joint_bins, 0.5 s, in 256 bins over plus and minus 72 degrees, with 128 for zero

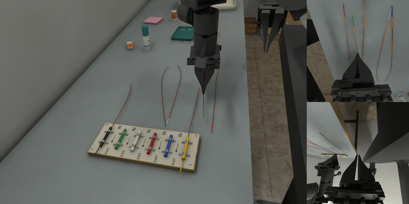R joints 6 -23 151 41 43 -74, 223 -185 880, 4 74 -67, -100 8 3, 4. L joints 47 49 66 65 90 -33, 371 1 839, 0 0 -100, 99 17 0, 0. Camera 290 520 1214, 32 -72 -61, -94 -33 -10

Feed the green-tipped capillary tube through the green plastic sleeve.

128 128 128 128 128 128 12 128 131 134 121 128 128 0
